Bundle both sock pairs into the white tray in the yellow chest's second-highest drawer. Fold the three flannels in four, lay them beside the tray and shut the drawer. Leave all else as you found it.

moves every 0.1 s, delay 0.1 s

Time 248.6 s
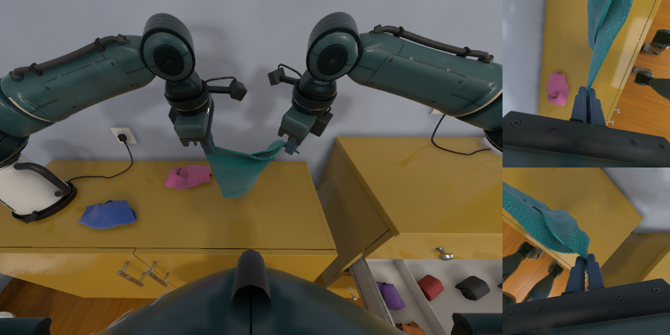C543 R524563331495597526557482580007e598527300 L476563331504597526501526403003e403531299 E500543

hold
hold
hold
hold
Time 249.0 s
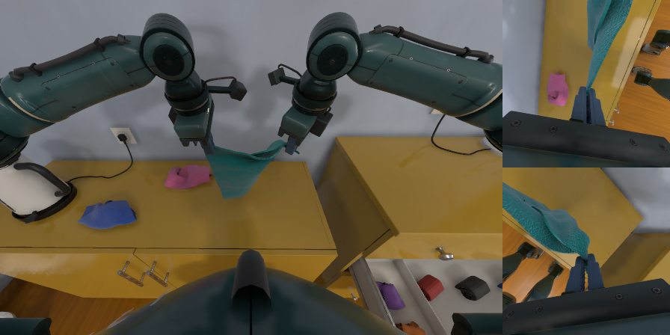C543 R524563331495597526557482580007e598527300 L476563331504597526501526403003e403531299 E500543

hold
hold
hold
hold
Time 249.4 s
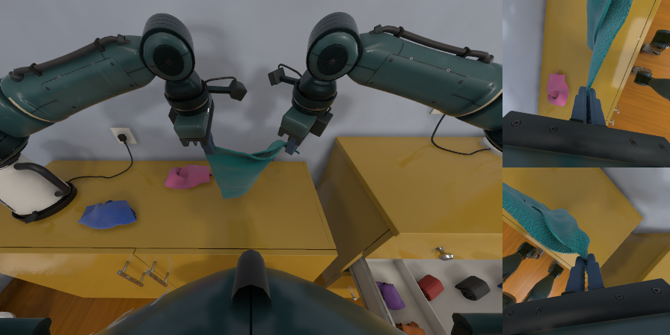C543 R524563331495597526557482580007e598527300 L476563331504597526501525403003e403531299 E500543

hold
R501500499499506501500 L499500500
R501500499497513501500
R501500500496516502500 L498500500
